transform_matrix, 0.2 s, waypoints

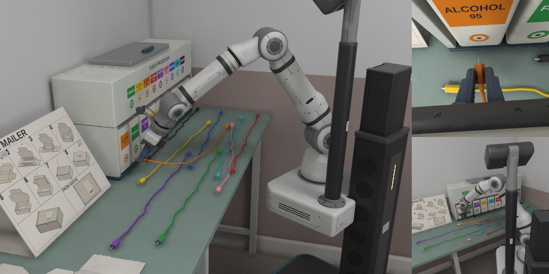R 449 519 69, 44 26 -86, 51 -86 0, 14. Base. Camera -762 1444 713, 65 -67 -35, -71 -70 0
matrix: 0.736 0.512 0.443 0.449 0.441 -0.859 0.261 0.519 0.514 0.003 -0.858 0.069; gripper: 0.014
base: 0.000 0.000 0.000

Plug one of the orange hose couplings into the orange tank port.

matrix: 0.754 0.475 0.454 0.459 0.408 -0.880 0.242 0.524 0.514 0.003 -0.858 0.065; gripper: 0.000
